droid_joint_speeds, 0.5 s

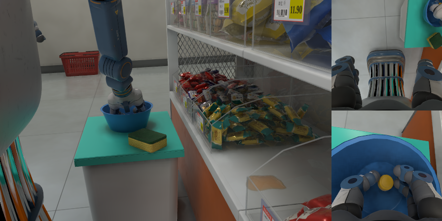R joints 23 106 -11 39 18 -8 47, 607 -306 28, 56 -13 -82, -1 -99 15, 25, tips 0 -25 115, 15 21 116, -16 25 117. L joints -36 67 -21 98 2 26 114, 447 -26 302, 0 0 -100, 0 -100 0, 115, tips 0 72 116, 15 -71 117, -15 -71 117. Torso joints 7. Camera -416 -311 349, 95 -11 -30, -12 -99 -4

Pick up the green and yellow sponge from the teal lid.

[-0.02, -0.36, 0.14, 0.68, -0.09, -0.36, 0.01, 0.43, 0.000, -0.041, 0.000, 0.000, 0.043, 0.002, 0.000, 0.040, 0.000, 0.00, 0.00, 0.00, 0.00, 0.00, 0.00, 0.00, 0.00, 0.000, 0.000, 0.000, 0.000, 0.000, 0.000, 0.000, 0.000, 0.000, 0.000]
